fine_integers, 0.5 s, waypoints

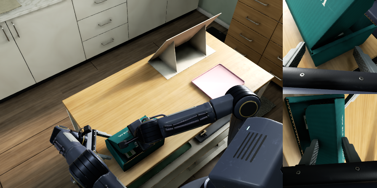R 403 80 1022, 49 5 -87, 86 8 50, 46. L 466 176 925, -36 -74 -57, -90 44 -1, 96. Base. Camera -51 311 1928, 54 -32 -77, -52 -86 0
40269,7976,102245,18477,20294,5436,4582,46649,17606,92456,11861,-19118,6302,9560,0,0,0

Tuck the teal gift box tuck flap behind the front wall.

39274,7875,97045,18437,20314,5477,5584,46547,17593,92404,11855,-19119,6200,9516,48,-60,2
